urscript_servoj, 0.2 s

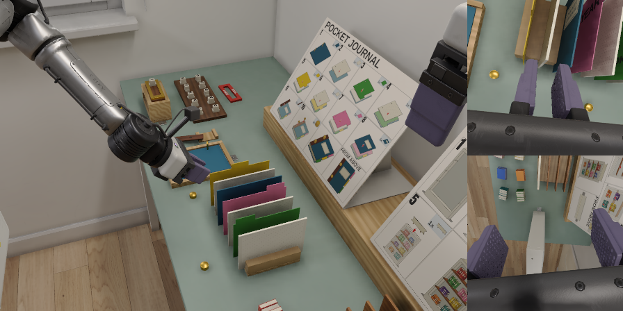R joints 102 11 -81 77 -77 97 -38, 544 33 543, -2 13 -99, 95 30 2, 94. L joints 6 86 -58 120 -13 -36 -76, 367 463 154, 71 4 -70, 9 -100 3, 20. Torso joints 532. Base. Camera 229 -244 768, 23 75 -62, 96 -30 0
servoj([1.7816, 0.1840, -1.4088, 1.3474, -1.3390, 1.6928, -0.6672]) # right
rq_move(0) # right
servoj([0.0984, 1.5061, -1.0058, 2.0913, -0.2206, -0.6276, -1.3333]) # left
rq_move(201) # left
set_torso([0.532])
set_base([0.000, 0.000, 0.0000])

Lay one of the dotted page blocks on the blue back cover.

servoj([0.0652, 1.4612, -1.0133, 2.0334, -0.3910, -0.6082, -1.2694]) # left
